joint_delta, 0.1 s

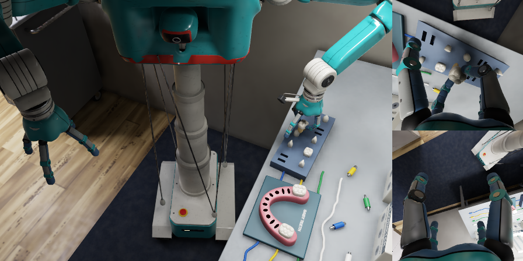R joints 101 48 -88 69 -70 89 131, 555 -218 406, 0 0 -100, 0 100 0, 126, tips 0 -73 123, 72 0 123, 0 72 123, -72 0 123. L joints 23 93 -66 137 -123 58 -79, 214 398 125, 0 -1 -100, -75 -66 1, 22, tips 0 18 122, 82 0 118, 0 -17 121, -80 0 120. Torso joints 639. Base. Camera 982 115 988, -64 -6 -76, -5 100 -3

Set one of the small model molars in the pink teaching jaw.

R502500501499501502500500m500500500 L586426497436560558384485t500491495i496500502m500513493r502500501 T497 B500500500
